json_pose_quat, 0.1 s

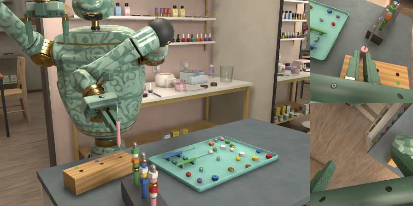R 403 -74 389, 0 0 -100, 0 100 0, 110. L 562 181 137, 52 59 -62, 75 -66 -1, 9. Base. Camera 1378 374 410, -97 -9 -23, -9 100 -1
{"right": {"position": [0.403, -0.074, 0.389], "rotation": [0.001, 0.000, -1.000, 0.001], "gripper": 0.110}, "left": {"position": [0.562, 0.181, 0.137], "rotation": [0.183, -0.821, -0.368, -0.397], "gripper": 0.009}, "base": [0.000, 0.000, 0.000]}

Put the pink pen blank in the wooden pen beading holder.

{"left": {"position": [0.562, 0.181, 0.134], "gripper": 0.000}}
